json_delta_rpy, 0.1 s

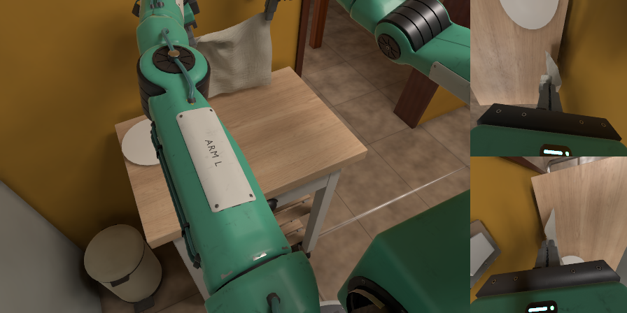R 864 -119 1157, 15 17 -97, -99 1 -16, 2. L 864 117 1151, 15 -17 -97, 99 -5 16, 2. Camera 92 293 1620, 58 -20 -79, -40 -91 -6

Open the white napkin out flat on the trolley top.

{"right": {"position": {"x": 2.0, "y": -0.4, "z": 1.1}, "rotation": {"roll": 0.0, "pitch": 0.1, "yaw": -0.3}}, "left": {"position": {"x": 2.8, "y": 1.0, "z": 2.2}, "rotation": {"roll": -0.2, "pitch": 0.1, "yaw": 1.0}, "grip": 0.04}}
